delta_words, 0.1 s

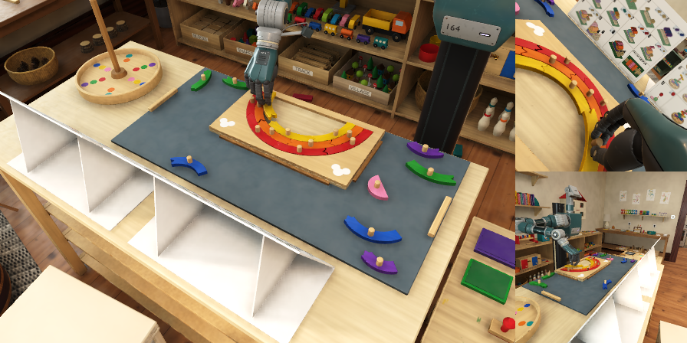R -15 717 950, 0 100 0, -37 0 -93, 6, tips 14 36 125, 24 57 125, 6 57 125, -10 41 62, -21 39 57. Base. Camera 780, -4 73 68, 100 6 0

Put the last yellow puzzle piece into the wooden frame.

R right 0 cw 1 close 6t500503500i500498499m500499500r500500500l500500500 B500500500
